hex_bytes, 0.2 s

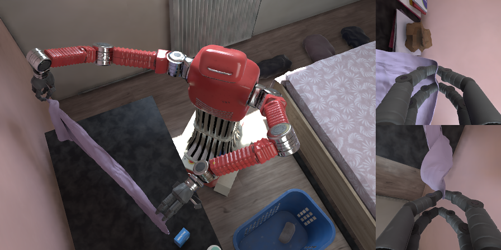R -637 1307 846, -24 97 -7, -68 -22 -70, 0, tips 19 2 146, 18 13 147, -18 5 149, -18 -5 149. L -81 1320 303, -70 24 -67, -16 -97 -18, 0, tips 18 0 146, 18 -10 147, -18 -6 147, -18 4 147. Camera 2355, 1 88 47, 100 -2 0

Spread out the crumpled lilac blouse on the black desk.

800800800800800800FFF800800800800800800800800800800800800800800800800800800FEC800800800800800800800800800800800800
